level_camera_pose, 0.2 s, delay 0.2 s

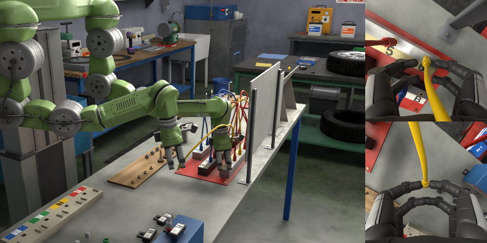R -17 568 1148, 16 99 3, 15 0 -99, 9, tips 18 -13 131, 18 12 131, -18 4 129, -18 -6 129. L 168 686 1377, 11 99 0, 2 0 -100, 28, tips 18 22 130, 18 -23 131, -18 -19 130, -18 20 130. Base. Camera 720, 0 34 94, 100 -1 0
R496642537516599503515500401009t500500500i500500500m500500500r500500500 L542671594511599500502500400028t500500500i500500500m500500500r500500500 B500500500

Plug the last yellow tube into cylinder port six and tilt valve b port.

R496642537516599503515500401000t501519485i501470475m500474477r500526478 L542671594511599500502500400027t500500501i500501500m500498500r500501500
